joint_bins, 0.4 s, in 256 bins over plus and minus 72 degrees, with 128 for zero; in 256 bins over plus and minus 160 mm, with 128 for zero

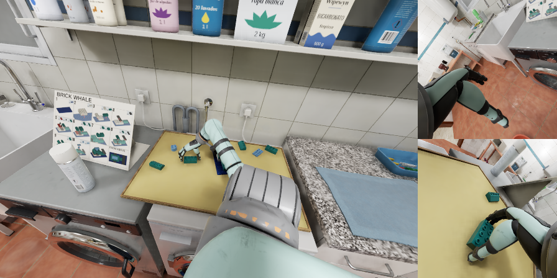R joints 2 37 43 88 101 -114 -22, 340 -557 878, 0 0 -100, 87 50 0, 75, tips 13 -5 105, 20 83 105, 5 83 105. L joints 76 55 -53 106 90 -105 97, 541 148 1095, 0 0 -100, -100 0 0, 81, tips 13 10 103, 18 -89 104, 3 -90 105. Torso joints 290. Base. Head -66 36. Camera 70 -81 1432, 28 -74 -61, -91 -41 7

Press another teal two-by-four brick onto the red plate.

128 128 128 128 128 128 128 193 128 131 128 128 122 128 128 123 128 128 128 128 128 128 128 128 255 128 128 128 128 128 128 128 128 128 128 128 128 128 128 128
